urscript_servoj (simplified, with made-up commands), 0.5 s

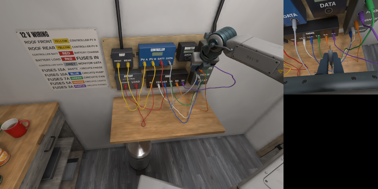R joints 55 46 95 94 121 -62 -152, 636 49 1217, 50 16 -85, 30 -95 -1, 11. Torso joints 560. Base. Head 15 43. Camera 4 170 1577, 71 18 -68, 25 -97 0
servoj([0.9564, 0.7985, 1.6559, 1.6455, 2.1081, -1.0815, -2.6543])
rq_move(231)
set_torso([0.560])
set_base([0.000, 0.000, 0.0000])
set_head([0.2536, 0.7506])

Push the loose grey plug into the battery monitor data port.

servoj([0.7119, 0.8944, 1.5400, 1.3480, 2.0658, -1.1570, -2.8045])
rq_move(255)
set_base([0.000, 0.000, 0.0004])
